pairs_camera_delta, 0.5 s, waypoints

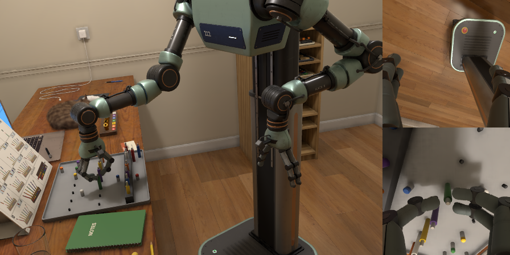R -321 172 1248, 10 91 40, -75 33 -57, 16, tips 0 -17 129, 12 16 131, -12 16 131. L 264 134 1104, 9 91 40, -53 -30 80, 126, tips 0 75 145, 12 -74 147, -12 -74 147. Base. Camera 1429, -9 -91 -40

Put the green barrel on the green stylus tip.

R: position x=+2 y=+18 z=+9 rotation rx=+0.1 ry=-0.1 rz=+0.1 grip=-1 thumb thumb_x=+0 thumb_y=+2 thumb_z=+0 index index_x=+0 index_y=-2 index_z=+0 middle middle_x=+0 middle_y=-2 middle_z=+0 | L: position x=+0 y=+0 z=+0 rotation rx=-0.1 ry=+0.0 rz=+0.0 | base forward=+0 left=+0 turn_left=+0.0
